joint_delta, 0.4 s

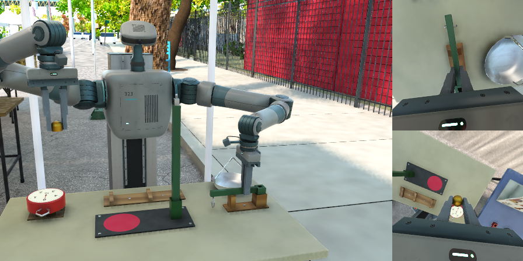R joints 120 52 -94 95 -70 107 -144, 574 -351 379, 0 0 -100, 15 -99 0, 31. L joints 81 55 -86 113 -97 88 -39, 548 305 71, 0 0 -100, -99 12 0, 15. Torso joints 572. Base. Camera 1658 -341 641, -90 35 -26, 36 93 2

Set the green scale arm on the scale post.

R501500500501500500500469 L530507518522534533514485 B500500500
